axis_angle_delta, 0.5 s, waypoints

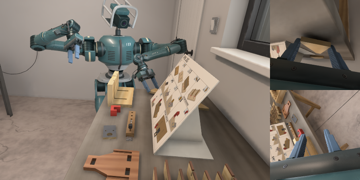R 428 -301 1048, 70 0 -71, -55 -64 -54, 45. L 458 141 867, 60 32 -74, -47 88 1, 69. Base. Camera 1361 -238 1240, -89 26 -37, 27 96 5

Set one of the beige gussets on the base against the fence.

right position: 0.0 0.0 0.0
left position: -2.4 -3.3 4.7; rotation: -0.57 -0.12 0.81 24.9; gripper: 5.9
base: 0.0 0.0 0.0
